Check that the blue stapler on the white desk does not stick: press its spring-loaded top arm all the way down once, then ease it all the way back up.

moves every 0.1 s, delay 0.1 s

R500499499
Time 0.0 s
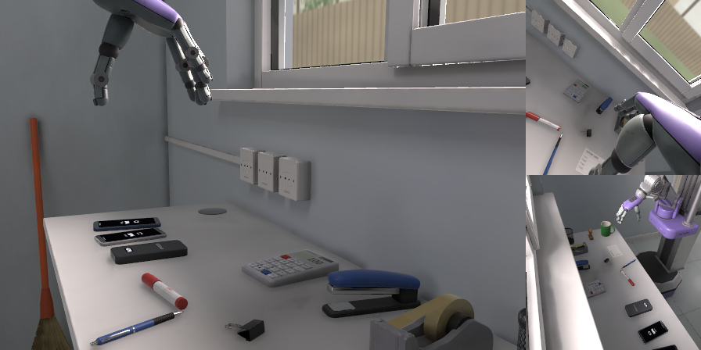C509 R464504407500600500590500543093t515490622i521603619m504605623r487605619l472601598e431466372

Rt507504501i500503499m500501500
Rt534523501i501509496m500510498r500504498
Rt556553489i503523487m500522492r498514493l497504497
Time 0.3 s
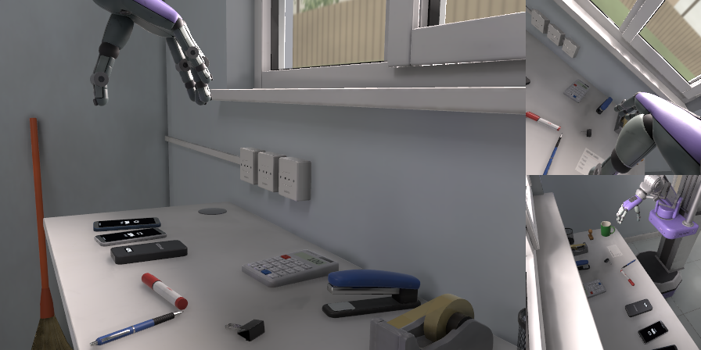C509 R464504407500600500590500543093t520493623i521605618m504606623r487606619l472601598e431466372

Rt550577469i505529479m500531486r497523486l494509493
Rt513585455i504525479m501533477r496528479l491515487
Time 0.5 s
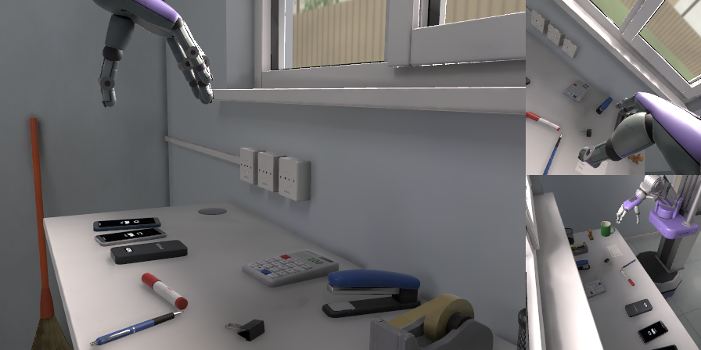C509 R464504407500600500590500543081t563525619i523621611m504622618r486615615l470604597e431466372

Rt486562463l492514485
Rt479533480i501503497m500508492l496505494
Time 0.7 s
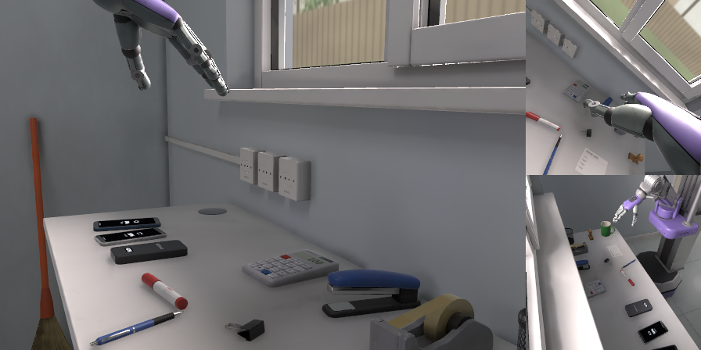C509 R465504407500600500590500543043t576582586i526637596m504643604r484634601l464614589e431466372

Rt489510494i499495505m500499501r499504495l498502497
Rt495495505i493474521m499481516r499496504l499498502
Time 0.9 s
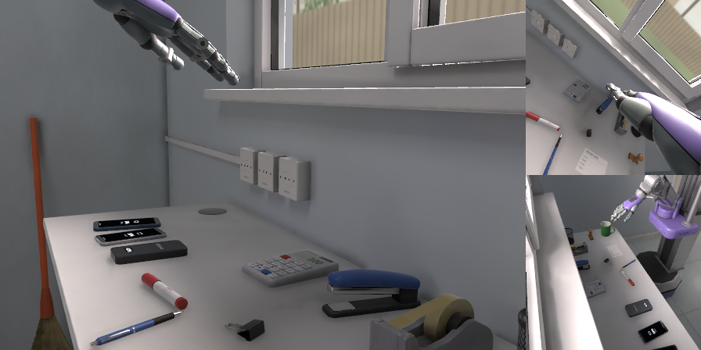C509 R465504407500600500590500543027t561600576i526638595m504648599r483639596l461618584e431466372

Rt492480512i491444527m499432522r501456522l501484513
Rt482466511i493427518m501405499r506411509l510443516
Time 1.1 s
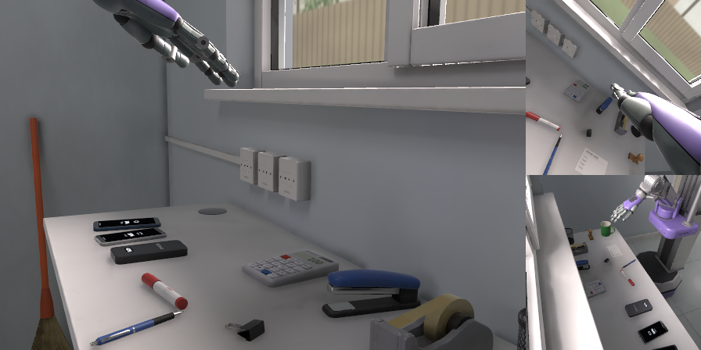C509 R465504407500600500590500543016t558597580i522622610m504635611r482635599l461617585e431466372

Rt471458501i498444505m502419473r508407477l516424495
Rt473465494m499458470r506442466l515438475
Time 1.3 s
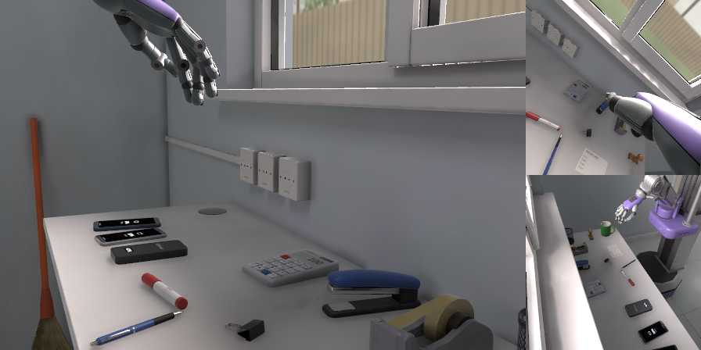C509 R464504407500600500590500543000t545576588i518569623m507566617r487570616l467579603e431466372

Rt482477496l513471471
Rt493491496i500497499m501495492r501495492
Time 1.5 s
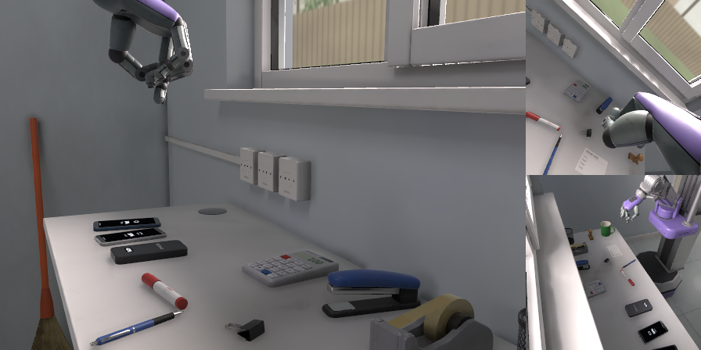C509 R464504407500600500590500543000t528552585i517556621m505541595r490535587l477536582e431466372

Rt496497497i500497499m501496493r501497492l502498494
R505501500t497498497i500495499
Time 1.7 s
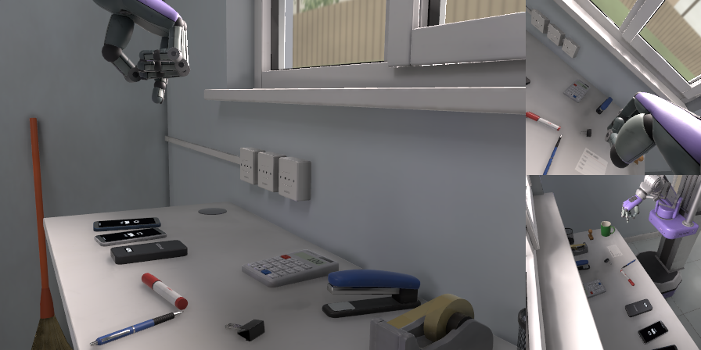C509 R464504407500600500590500543000t524547582i518554620m506538591r491533583l480532572e431466372

R513505503l501500499
R524509507
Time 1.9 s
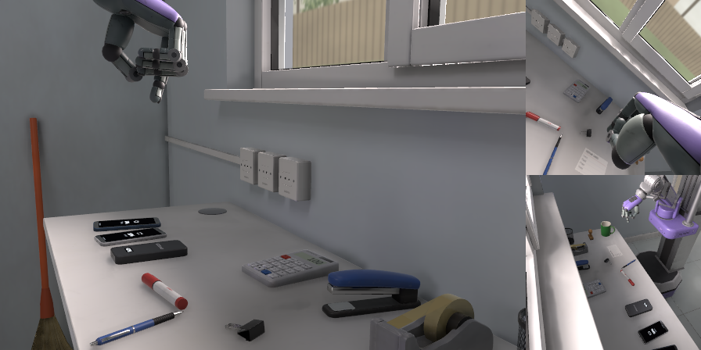C509 R465504407500600500590500543000t522546580i517551620m506537587r491532578l480532572e432467372

R532513511
R540518514
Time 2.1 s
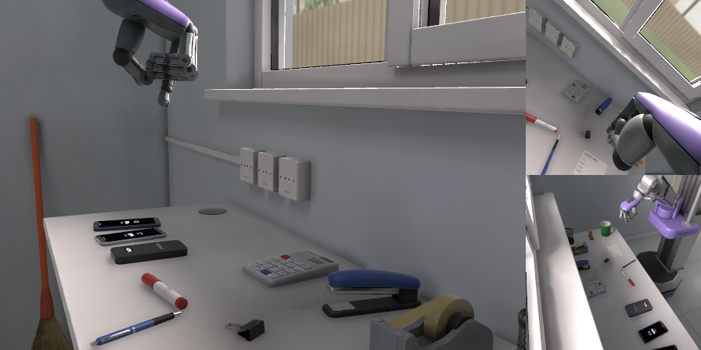C509 R470506408500600500590500543000t522545580i518550619m506536587r492531578l480532571e437469375

R546523516
R549526517
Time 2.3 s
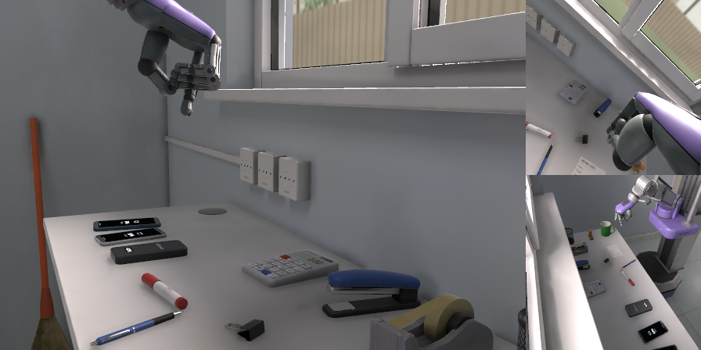C509 R478510412500600500590500543000t522545580i518550619m506536587r492531578l480532571e445472378

R549528517
R548530517
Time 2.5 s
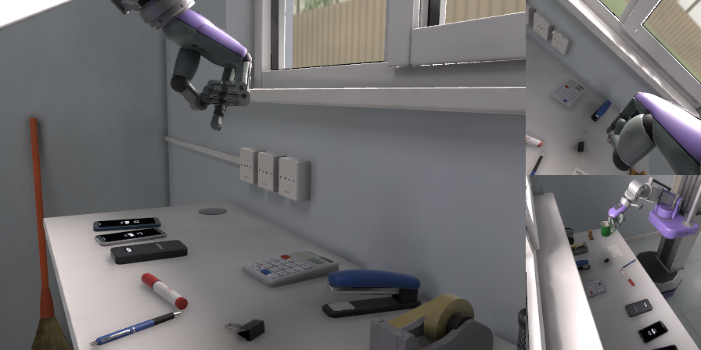C509 R487515415500600499590501543000t522545580i518550619m506536587r492531578l480532571e453476382

R547532516
R546534516
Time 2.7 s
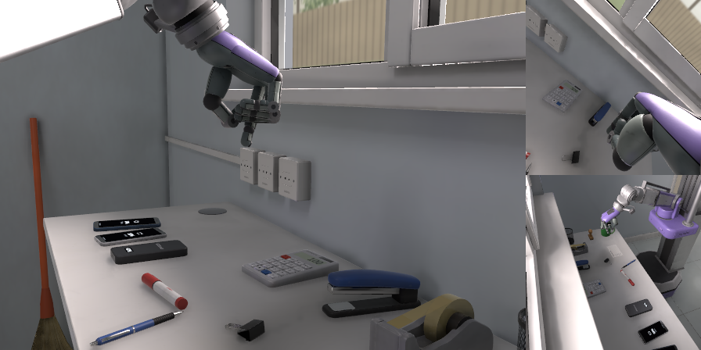C509 R496521418500600499590501543000t522545580i518550619m506536587r492531578l480532571e461480385

R545536515
R541538514
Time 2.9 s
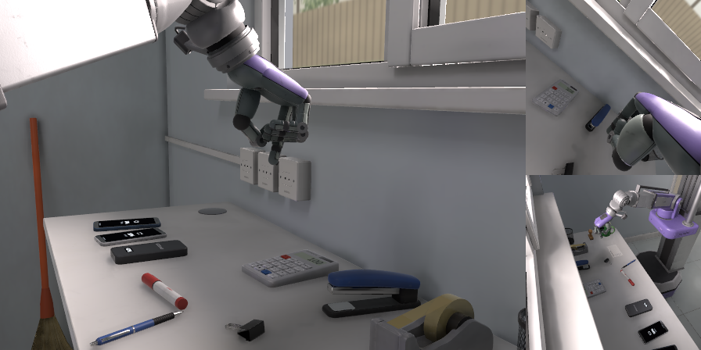C509 R505528422500600499590501543000t522545580i518550619m506536587r492531578l480532571e469486388

R539541513
R534542512
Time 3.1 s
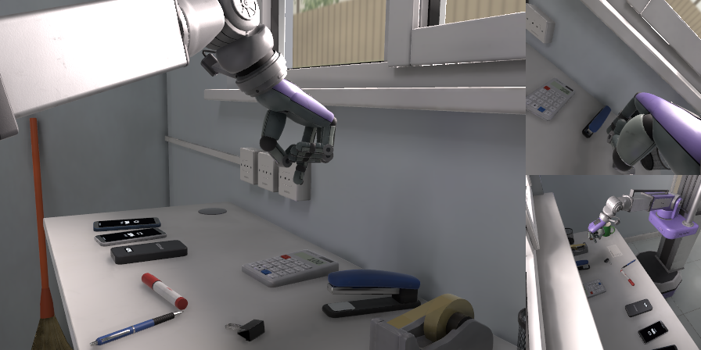C509 R513535424500600499590501543000t522545580i518550619m506536587r492531578l480532571e475492391

R529540510
R521534507
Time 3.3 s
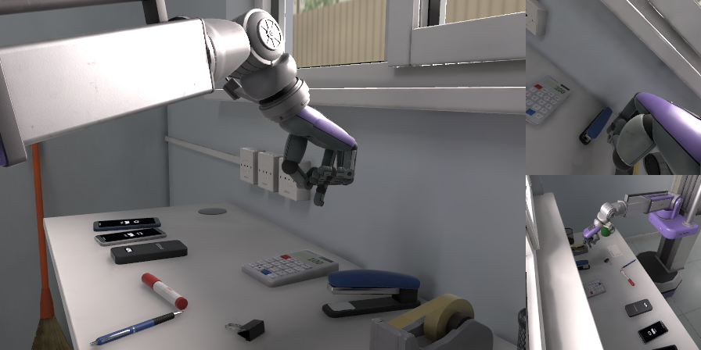C509 R519544427500600499590501543000t522545580i518550619m506536587r492531578l480532571e481499393

R514528505
R509522502
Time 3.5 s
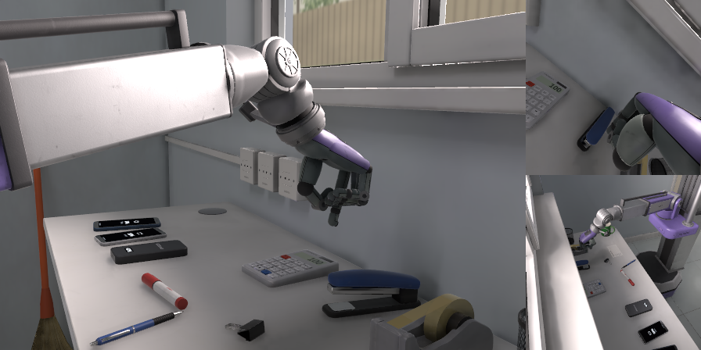C509 R523550428500600499590500543000t522545580i518550619m506536587r492531578l480532571e484504395

R506516501
R504511500
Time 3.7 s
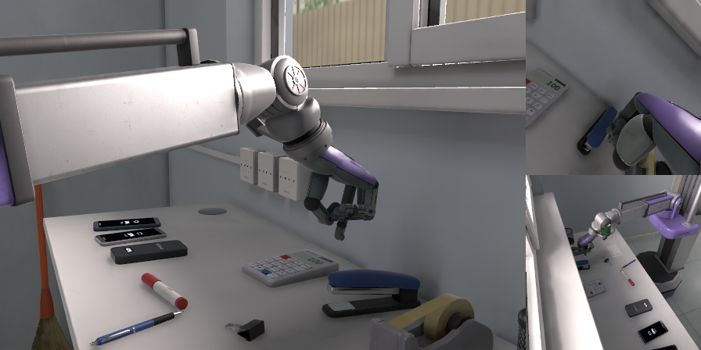C509 R525554429500600500590500543000t522545580i518550619m506536587r492531578l480532571e485507395

R502506500
R501503499
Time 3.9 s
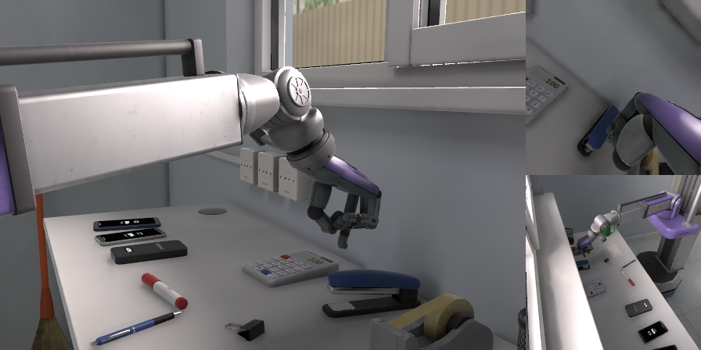C509 R525556429500600500590500543000t522545580i518550619m506536587r492531578l480532571e485509395

R500501499
hold
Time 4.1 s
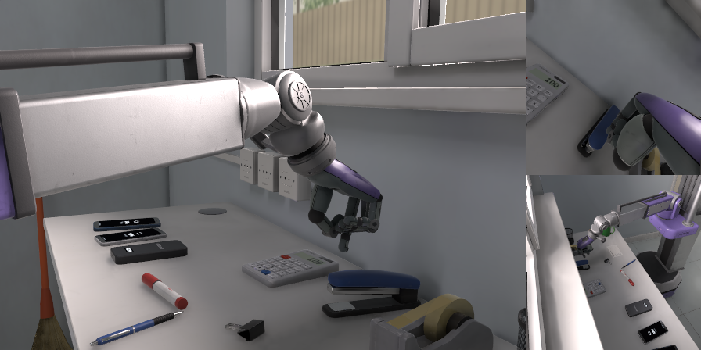C509 R526557429500600500590500543000t522545580i518550619m506536587r492531578l480532571e485509395

hold
hold
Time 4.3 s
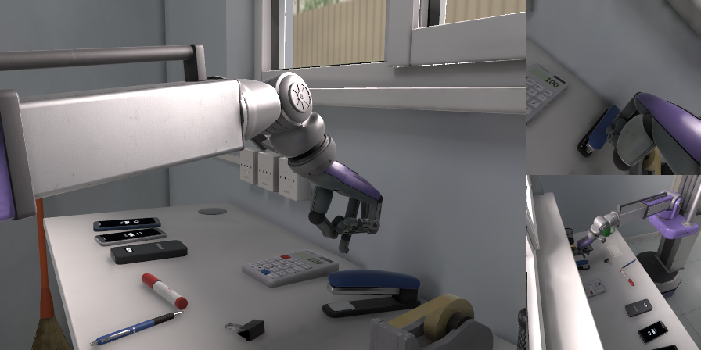C509 R526557429500600500590500543000t522545580i518550619m506536587r492531578l480532571e485509395

hold
R499498498
R499497498
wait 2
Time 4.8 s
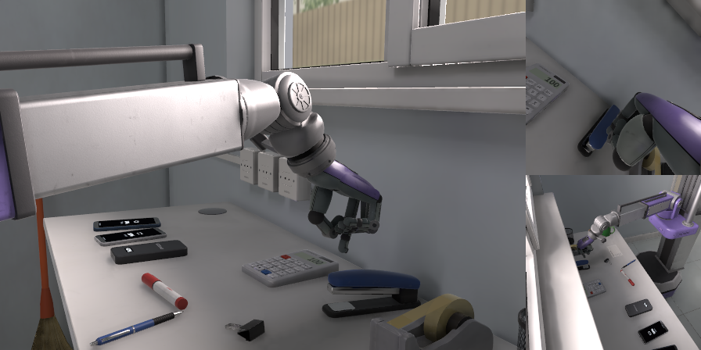C509 R525557429500600500590500543000t522545580i518550619m506536587r492531578l480532571e485509395

hold
R500505498
R501512498
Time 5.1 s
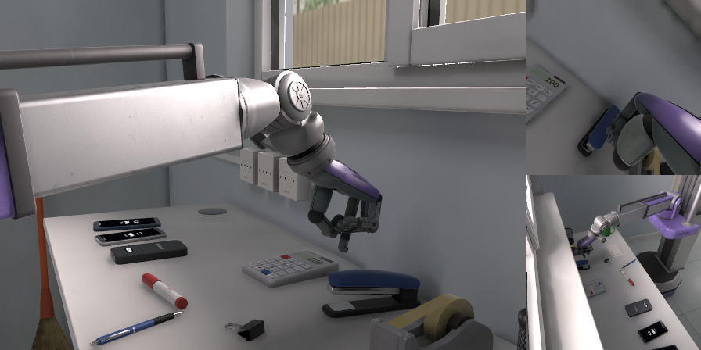C509 R525557429500600500590500543000t522545580i518550619m506536587r492531578l480532571e485509395

R501516498
R501515499
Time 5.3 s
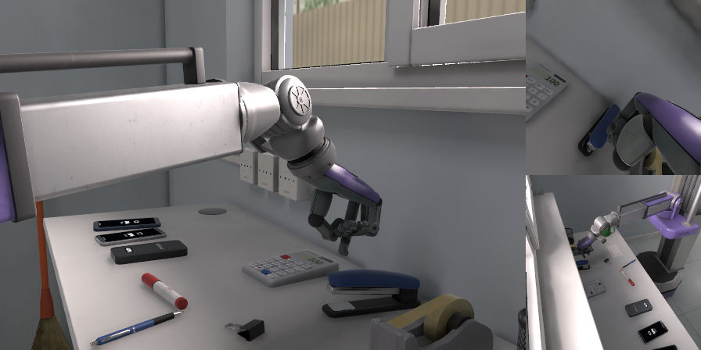C509 R526560429500600500590500543000t522545580i518550619m506536587r492531578l480532571e485512395

R500513499
R499512498
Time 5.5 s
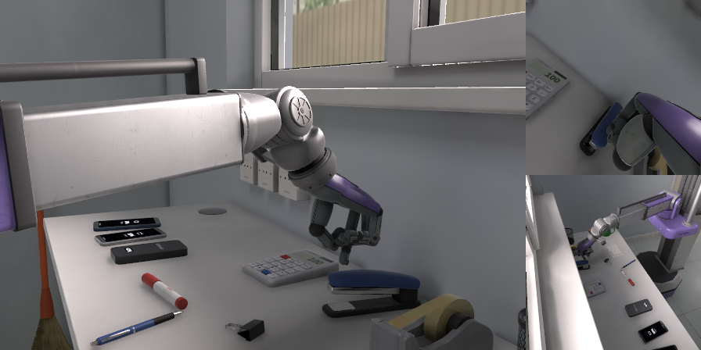C509 R526563429500600500590500543000t522545580i518550619m506536587r492531578l480532571e485515395

R498510498
R497509498
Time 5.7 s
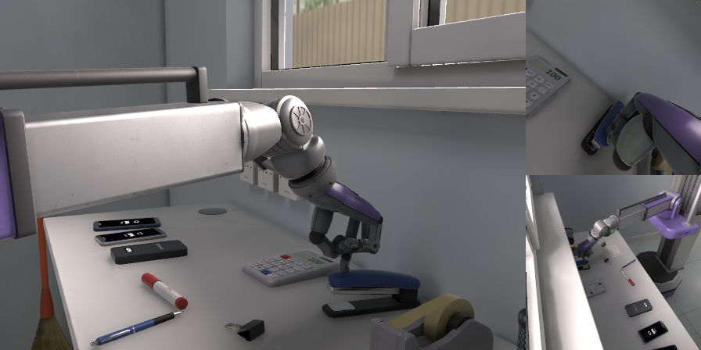C509 R526565429500600500590500543000t522545580i518550619m506536587r492531578l480532571e485516395

R498510499
R498511499
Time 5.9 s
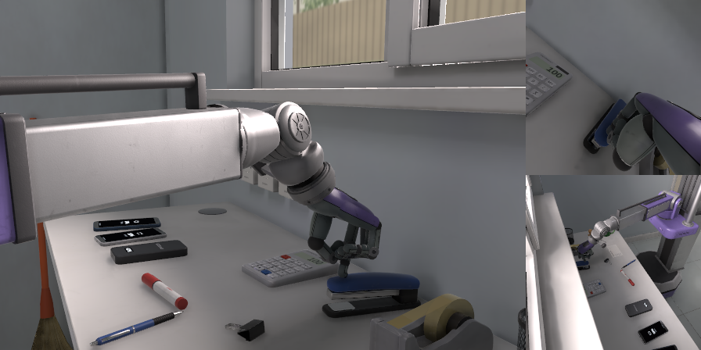C509 R525567429500600500590500543000t522545580i518550619m506536587r492531578l480532571e485518395

R499509499
R499506499
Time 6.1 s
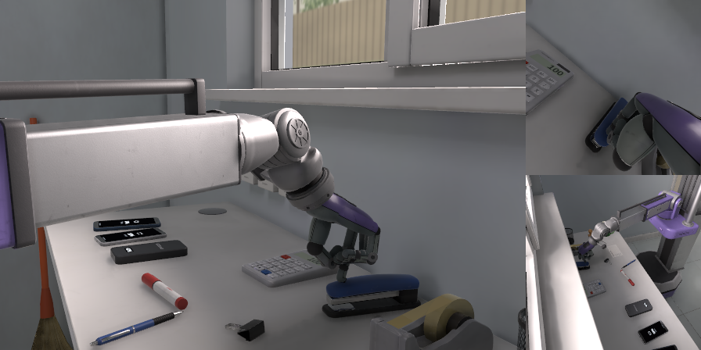C509 R525569429501600500590499543000t522545580i518548619m506536587r492531578l480532571e485519395

R500506499500500501500
hold
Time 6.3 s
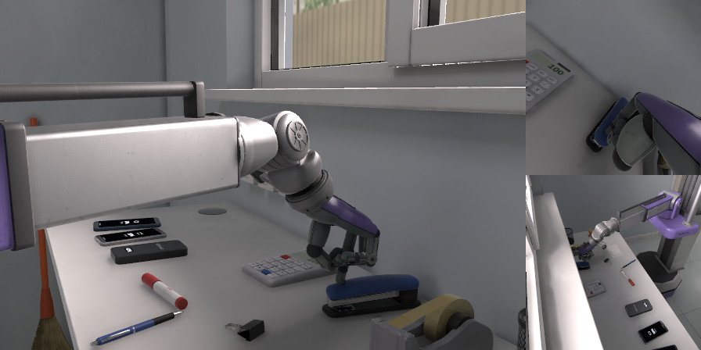C509 R525569429501600500590499543000t522545580i518548619m506536587r492531578l480532571e485519395

Ri500502501
Ri499503501
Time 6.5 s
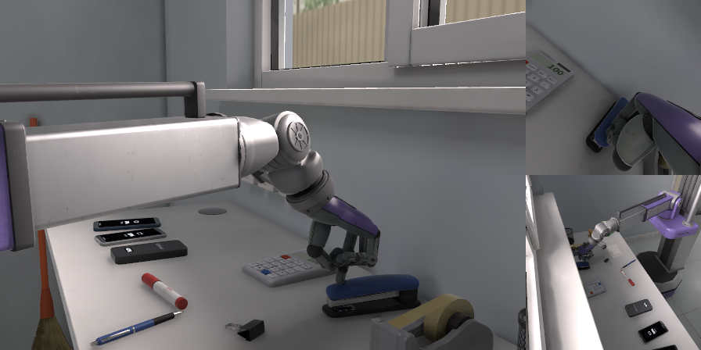C509 R525569429500600501590500543000t521545580i518548619m506536587r492531578l480532571e485519395

Ri499504501
R499504499
R499502499
R499500499i499505501
R500498499
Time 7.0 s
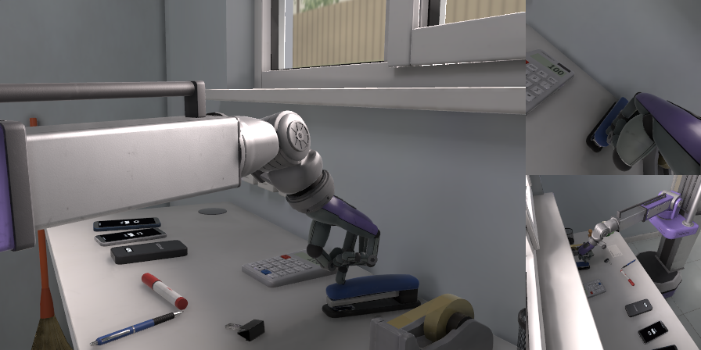C509 R525569429500600500590500543000t521545580i518549619m506536587r492531578l480532571e485519395

R501496499
R501495499i499504501
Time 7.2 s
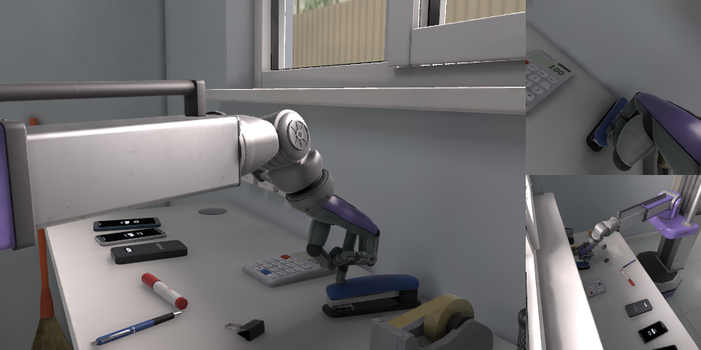C509 R525568429500600500590500543000t521545580i518549619m506536587r492531578l480532571e485518395

R501495499
R501495499
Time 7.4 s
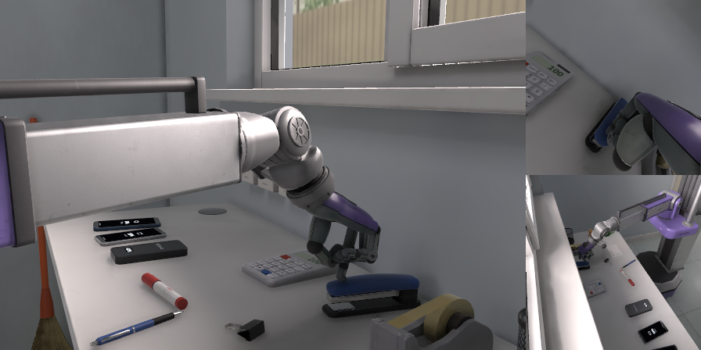C509 R525567429500600500590500543000t521545580i518549619m506536587r492531578l480532571e485518395

R502494499i499504501
R502494499
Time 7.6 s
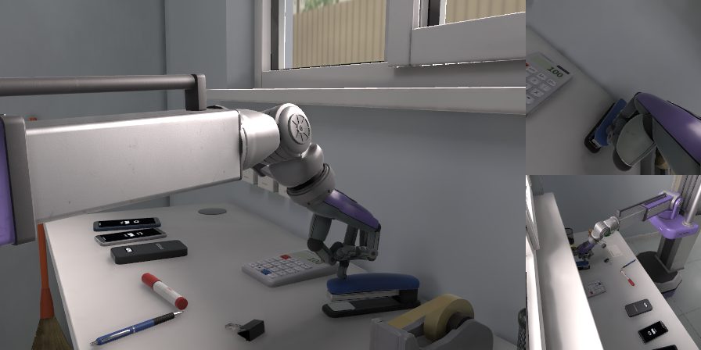C509 R525566429500600500590500543000t521545580i518550619m506536587r492531578l480532571e485517395

R501494499
R501494499
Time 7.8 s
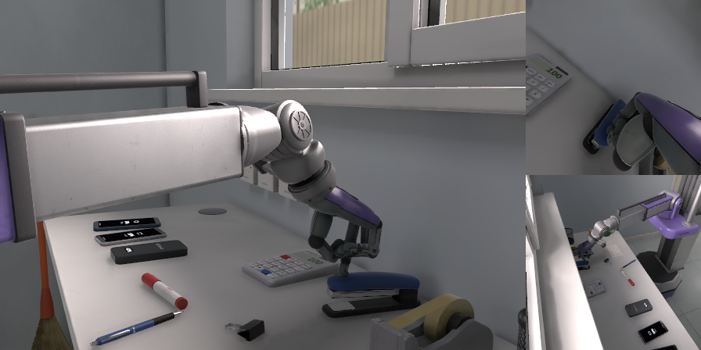C509 R526565429500600500590500543000t521545580i518551620m506536587r492531578l480532571e485516395

R500493500
R500492499
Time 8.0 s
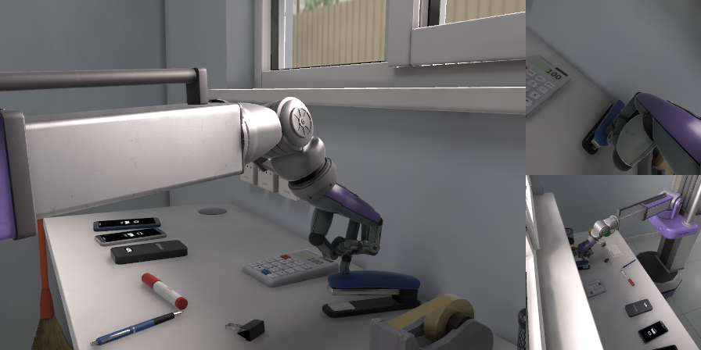C509 R526564429500600500590500543000t521545580i517552620m506536587r492531578l480532571e486515395

R499489499i500501500
R499483498i500498499
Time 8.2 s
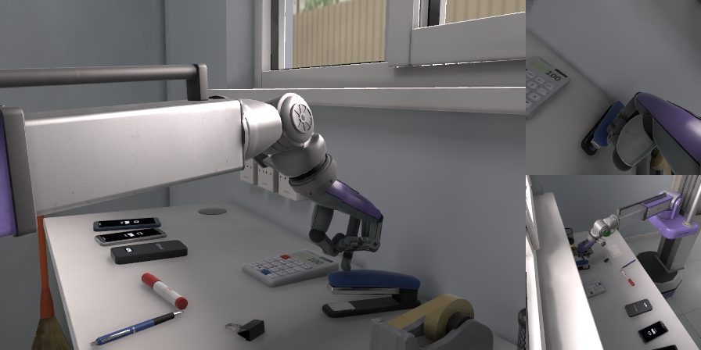C509 R526563429500600500590500543000t521545580i517553620m506536587r492531578l480532571e486514395

R497475498i501497499
R493466496
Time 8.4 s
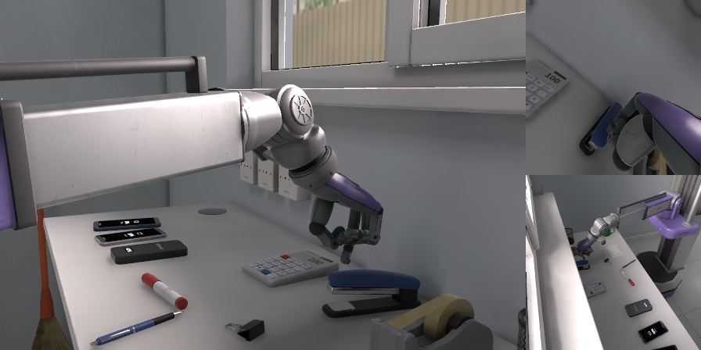C509 R526559429500600500590500543000t521545580i518551619m506536587r492531578l480532571e485510395

R485458492
R476453488
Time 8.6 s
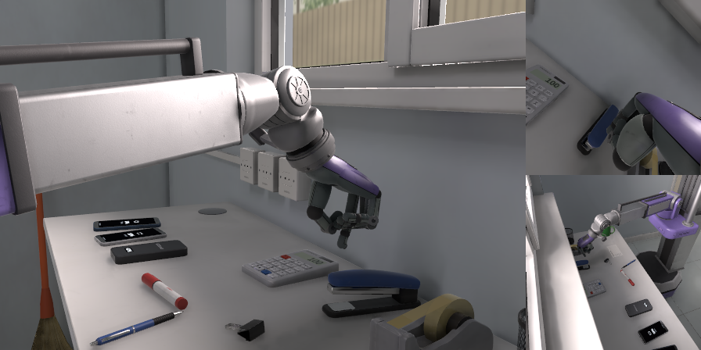C509 R524551428500600500590500543000t521545580i518550619m506536587r492531578l480532571e483504394

R470455485
R470464485i500499500
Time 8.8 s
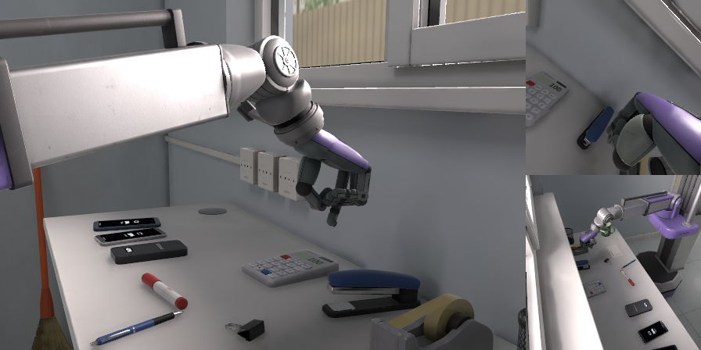C509 R518543425500600500590500543000t521545580i518550619m506536587r492531578l480532571e478497391

R475475487
R482483491
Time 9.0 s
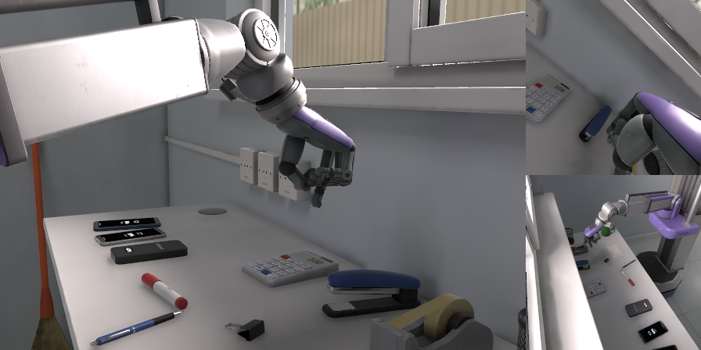C509 R513537423500600500590500543000t521545580i518549619m506536587r492531578l480532571e473493388

R489490494
hold
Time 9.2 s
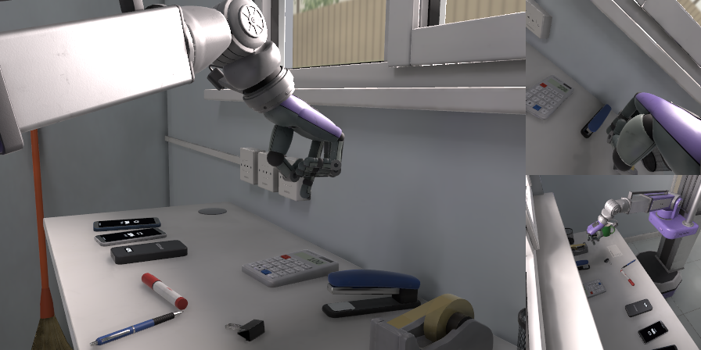C509 R511535422500600500590500543000t521545580i518549619m506536587r492531578l480532571e471491387

R498498498
hold
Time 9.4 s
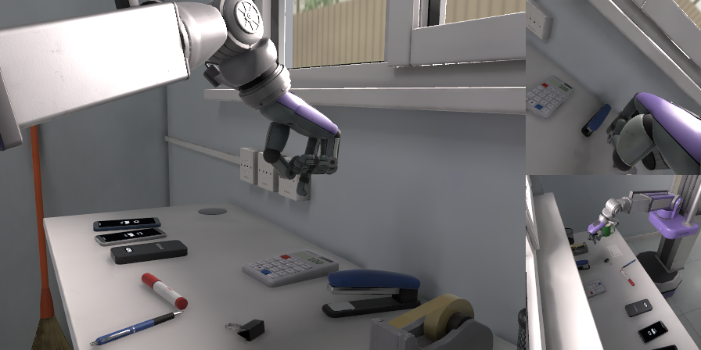C509 R510535421500600500590500543000t521545580i518549619m506536587r492531578l480532571e471491387

hold
hold
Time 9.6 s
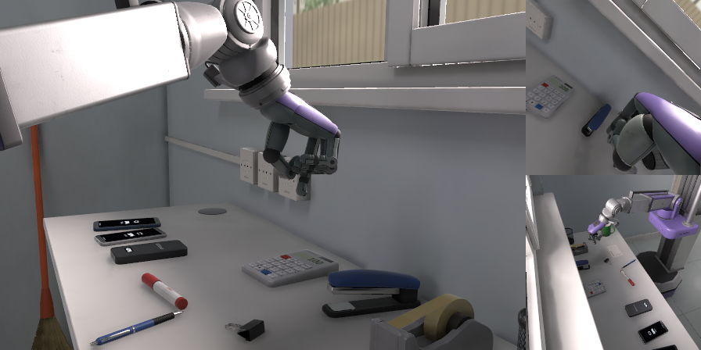C509 R510535421500600500590500543000t521545580i518549619m506536587r492531578l480532571e471491387

hold
hold
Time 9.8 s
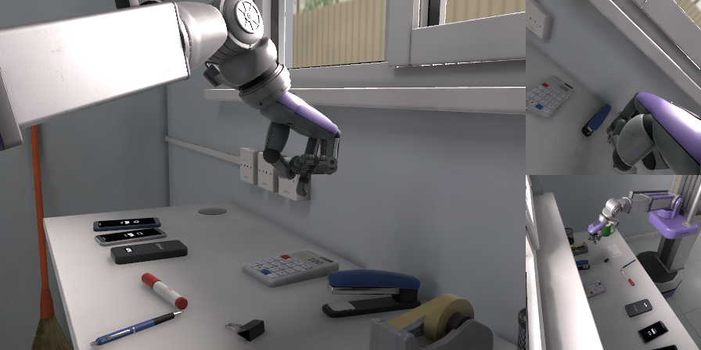C509 R510535421500600500590500543000t521545580i518549619m506536587r492531578l480532571e471491387

hold
hold
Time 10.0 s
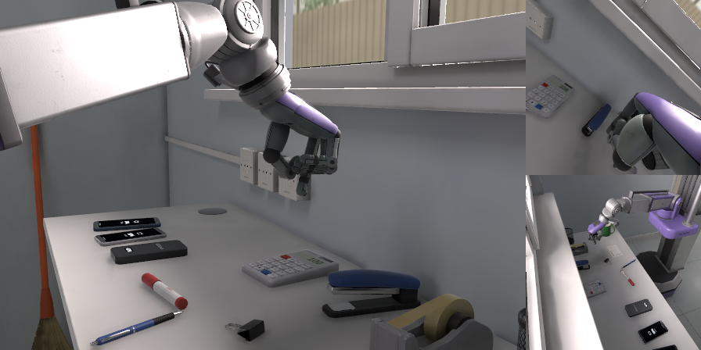C509 R510535421500600500590500543000t521545580i518549619m506536587r492531578l480532571e471491387

done
